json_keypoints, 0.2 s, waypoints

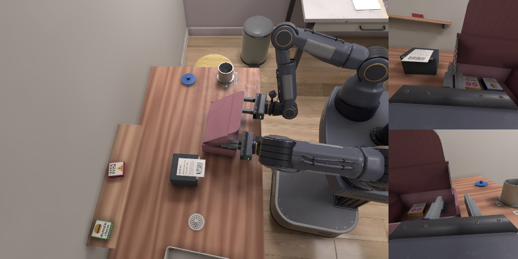R 532 -113 893, 100 -3 -7, -3 -100 -3, 50. L 565 95 893, 100 2 -8, 2 -100 2, 2. Base. Camera 505 579 1904, 17 -46 -87, -97 -21 -8
{"right": {"points": [412.3, -109.7, 901.6, 533.1, -78.3, 893.8, 530.8, -148.6, 891.9]}, "left": {"points": [445.7, 92.9, 902.3, 565.5, 84.0, 893.3, 565.1, 105.9, 892.9]}, "base": [0.0, 0.0, 0.000]}

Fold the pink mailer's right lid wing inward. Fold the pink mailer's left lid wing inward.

{"right": {"points": [379.4, -122.1, 912.3, 500.5, -92.9, 901.3, 496.4, -163.0, 895.6]}, "left": {"points": [445.6, 92.8, 902.0, 565.4, 84.8, 893.4, 565.0, 104.8, 893.0]}}
